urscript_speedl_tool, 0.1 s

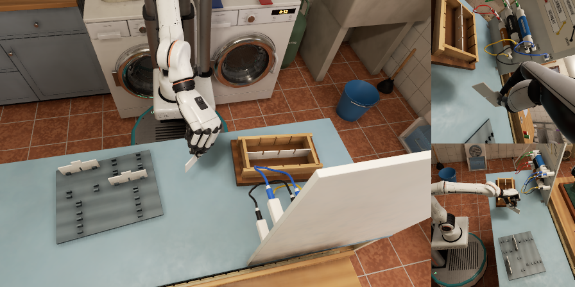R -25 741 456, -21 89 -40, 80 -8 -60, 0, tips 21 57 176, 23 77 178, 9 62 91, -14 59 82, -30 56 78. Camera 1733, 4 84 55, 100 -5 0

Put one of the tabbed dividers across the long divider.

speedl(in_tool([0.156, 0.177, -0.059, -0.27, 0.08, -0.46]), a=5)
rq_move(255)
set_thumb([0.000, 0.000, 0.000])
set_index([0.000, 0.000, 0.000])
set_middle([0.000, 0.000, 0.000])
set_ring([0.000, 0.000, 0.000])
set_little([0.000, 0.000, 0.000])
